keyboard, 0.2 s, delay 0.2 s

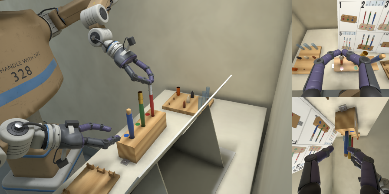R -128 373 496, 74 41 53, -58 -1 82, 36, tips 0 -26 146, 0 26 147. L -9 299 686, 70 58 -41, -51 1 -86, 0, tips 0 11 145, 0 -6 144. Base. Camera 509, -3 47 88, 100 7 0

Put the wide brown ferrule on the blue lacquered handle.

R> a1 L> d12 f9 w30 q5 j1 z34
